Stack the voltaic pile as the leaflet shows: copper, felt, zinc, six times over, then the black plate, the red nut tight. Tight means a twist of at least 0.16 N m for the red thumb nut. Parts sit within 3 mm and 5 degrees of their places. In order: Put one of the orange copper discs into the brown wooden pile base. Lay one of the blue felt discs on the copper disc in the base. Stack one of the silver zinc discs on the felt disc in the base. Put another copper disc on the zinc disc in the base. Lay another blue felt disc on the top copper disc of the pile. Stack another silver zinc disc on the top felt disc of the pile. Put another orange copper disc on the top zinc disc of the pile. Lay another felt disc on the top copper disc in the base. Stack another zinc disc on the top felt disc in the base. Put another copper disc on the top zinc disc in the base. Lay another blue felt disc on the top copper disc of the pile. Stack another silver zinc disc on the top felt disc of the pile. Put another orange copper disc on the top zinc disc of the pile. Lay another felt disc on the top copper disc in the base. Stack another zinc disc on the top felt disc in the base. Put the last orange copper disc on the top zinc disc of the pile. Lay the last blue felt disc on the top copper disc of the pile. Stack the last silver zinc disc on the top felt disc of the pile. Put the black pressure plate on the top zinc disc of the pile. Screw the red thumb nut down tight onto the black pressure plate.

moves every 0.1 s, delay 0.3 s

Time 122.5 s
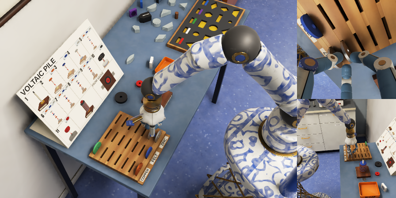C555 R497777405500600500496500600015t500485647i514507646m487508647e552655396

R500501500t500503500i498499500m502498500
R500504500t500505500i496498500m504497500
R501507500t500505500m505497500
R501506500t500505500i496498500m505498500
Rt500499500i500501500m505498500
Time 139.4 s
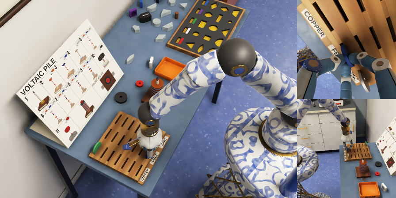C555 R494781385500600500496500600004t500491645i510506646m492503645e549657388

R500494500m511497494
R501488501
R501479502501499504500
R499471505502497510500
R497467516504496516500
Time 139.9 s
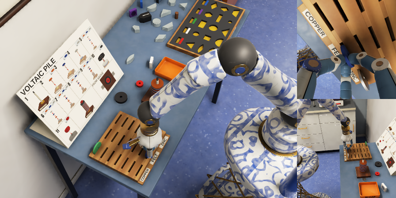C555 R494779385500600500496500600002t500491645i510506646m493503644e549657388

R494466530506495520500
R492471543506494521500
R491478551506494521500
R492486556507494522500
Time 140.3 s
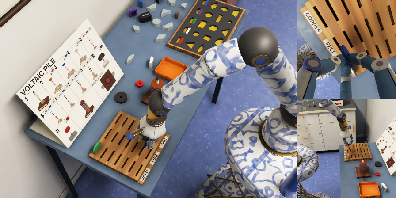C555 R493766391481598504492494600002t500491645i510506646m493503644e560648388

R494491557507494522500i486490491m511498495
R500495553506494522500
R506498547506493522500e510505539
R515498539506493523500e507507534
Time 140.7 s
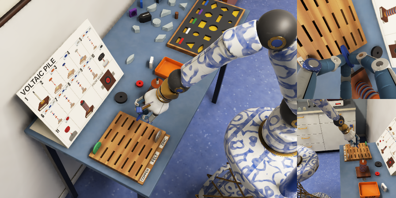C555 R488757413450586509487481597002t500491645i510506646m493503644e571642396

R522499530505493523500
R528499525505493523500
R532500521504492522500
R533500519504492522500i486492492m511495493
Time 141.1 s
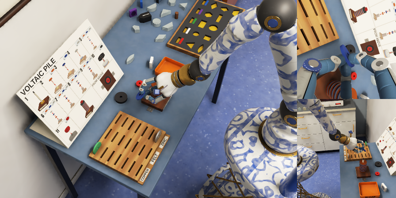C555 R491755433423564510486468594002t500491645i510505646m493503645e575643412

R531500520504492523500
R523503524504492523500
R513507526504493521500
R502509521503495515500
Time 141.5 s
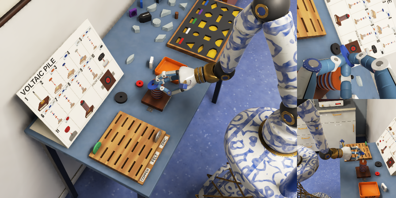C555 R504753442406535504488457590002t500491645i510505646m493502645e577650430

R495509514501497509500
R495506507
hold
hold
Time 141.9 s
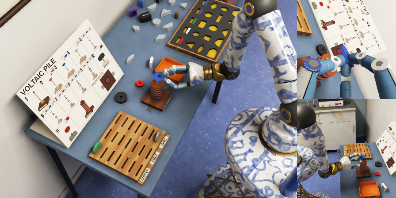C555 R508755452400509496492450586002t500491645i510505646m493502644e578667449

R499500499
R499501499
R499503499
R500506499
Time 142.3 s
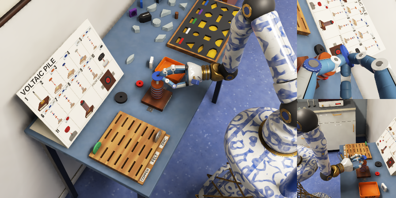C555 R507756453400507496493450587002t500491645i510505646m493502644e577670452

R500509500
R500511500
R500511500
R500510500
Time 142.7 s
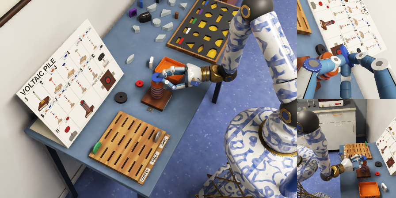C555 R507758453400507496493450587002t500491645i510505646m493502644e577672453

hold
hold
R500500500
hold
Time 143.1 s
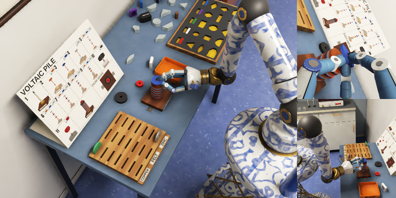C555 R507762453400507496493450587002t500491645i510505646m493502644e576676455

Rt500506497i489493494m509497495
Rt500502499i496498498m503499498
R501500500t500499500i501500500m499500500
Rt500499500i501501500m499501500
R502500500t500498500i501501500m498501500e498500499
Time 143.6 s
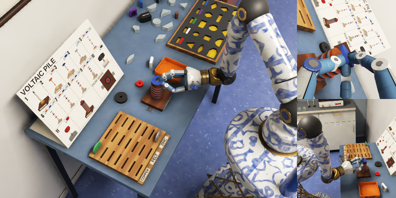C555 R507762453400507496493450587002t500491645i511505646m493502644e576677455

R507499500
R512497500i500500499
R516490497500501498500
R516482493499502493500t500498500m497502501
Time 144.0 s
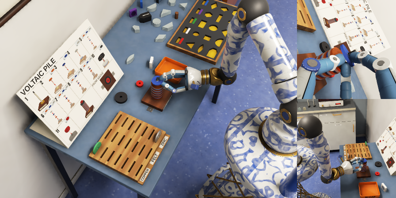C555 R508762453400507496493450587007t500489645i513507647m491503645e576676455

R507480490498505485500t500497501i501501501m497503502
R496483489496508479500m497503501
R485489491495509476500t500498501m498503501
R477495494495509475500
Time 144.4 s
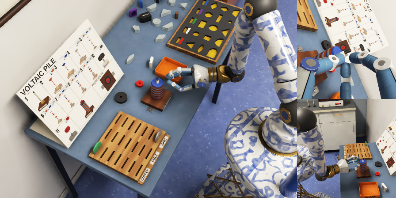C555 R514757451401515499491452587009t500488645i513507646m490504645e579669452

R474499494495510475500
R474501490495510474500
R479502481494509474500m499500500
R485503471493509474500
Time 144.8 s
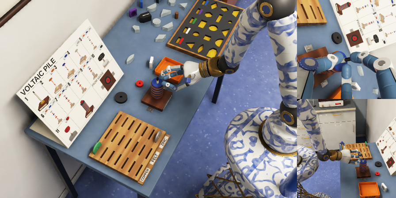C555 R507755448413549509488462592014t500485646i513508647m487507646e580648429

R492504459493508474500
R498505450493508475500
R503507444492507475500
R505511442492506474500e482508501
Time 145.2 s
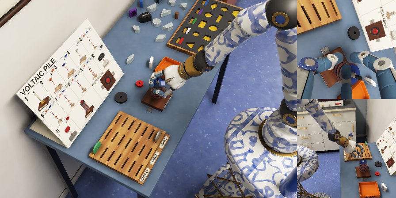C555 R499757437440579513488475596014t500485646i513508647m487508646e580641413

R504517447491506474500
R502522455491505475500
R501529472493503481500
R500533488496502487500
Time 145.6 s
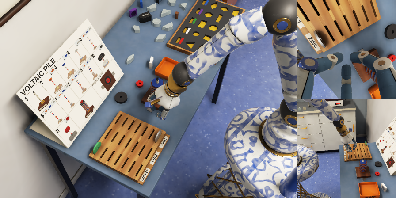C555 R502761413474596508492490599015t500485646i513508647m486508646e576641408

R500528497
R500519499
R500509500499500500500
hold
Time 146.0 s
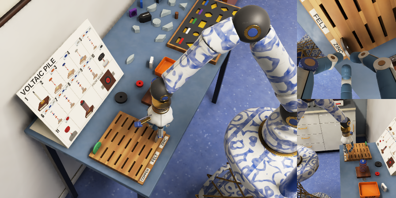C555 R503774402500600500496500600015t500485646i513508647m486508646e560652412

hold
hold
R501504500t500502500i497498500m502499500
R501508500t500505500i495497500m504498500
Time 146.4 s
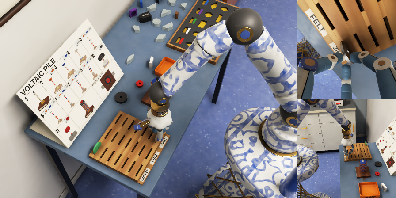C555 R503777402500600499496501600015t500485646i513508647m486508646e557655413

hold
Rt500505500m504498500
R500500500t500499500i500500499m504498500
Rm505498500
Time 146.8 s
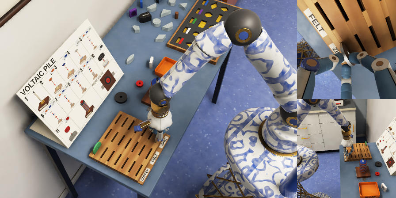C555 R503780402500600499496501600009t500488647i511506647m488506647e556656413

Rm505497500
Rt500501499i498499499m504498499
Rt500507497i491495496m508496495
R500499500t500512494i484491491m514493490
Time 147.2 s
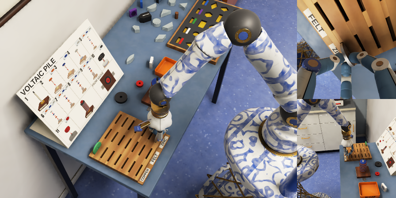C555 R503780402500600500496500600008t500488647i512507647m492504647e556656413

R500494500t500515492i480489487m518491486
R500488500501500501500t500513493
R501480503502498506500m517492488
R500472507502496512500
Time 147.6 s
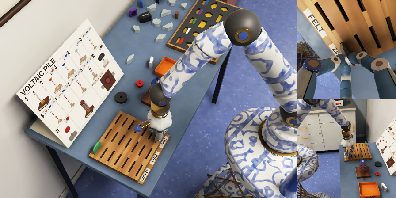C555 R503779402500600500496500600002t500491645i511506647m494502646e556656413

R496469520504495518500
R492470533505494522500
R490474545505493524500
R489479553506493525500
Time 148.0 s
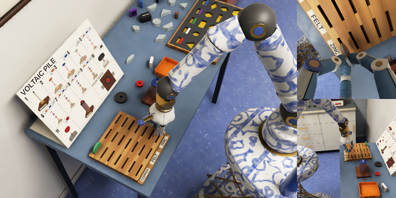C555 R502769405487599502492497600001t500492645i510506646m495502645e564649411

R492485554506493525500
R496490551506493524500
R503494544506493525500e507505519
R510496534506493525500
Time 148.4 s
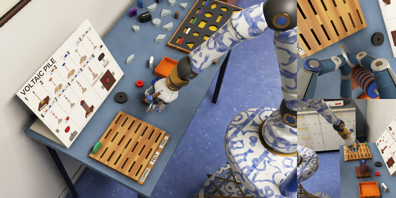C555 R497759425452587507485484598001t500492645i510506646m495502645e578642412

R517497522505493525500
R523498516505493525500
R526499511506493526500
R525501509506493526500
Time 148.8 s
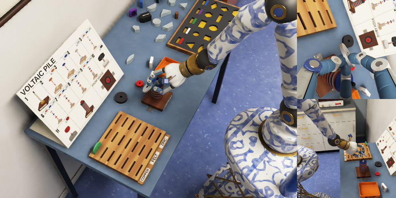C555 R498755442423563506483470594001t500492645i510506646m495502645e582643421

R517503512506493525500
R509506515505493524500
R500508514504495518500
R494509511502497511500
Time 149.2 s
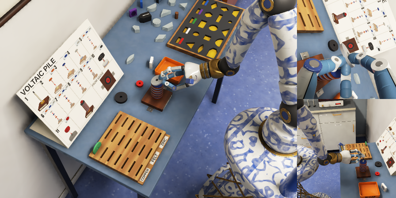C555 R508754447405530501487457589001t500492645i510506646m494502645e584653438

R494506506
R498502502
R500500499500500501500
hold
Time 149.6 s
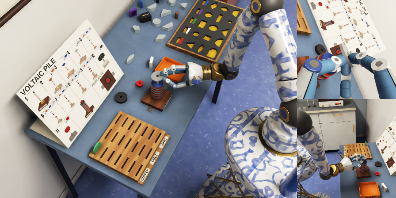C555 R507756453400508496492450586001t500492645i510506646m494502645e584670455

hold
R501500500
R501502500
R501505500
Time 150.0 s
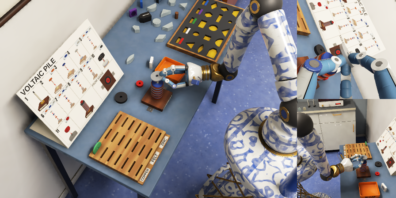C555 R507756453400507496493450586001t500492645i510506646m495502645e584672456

R501508499
R500510499
R500512500
R500508500
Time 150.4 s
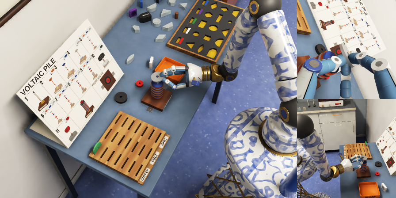C555 R507757453400507496493450586001t500492645i510506646m495502645e584673456

hold
hold
R501500500t500509495i485492491m513494491
Rt500503499i495497498m505498498
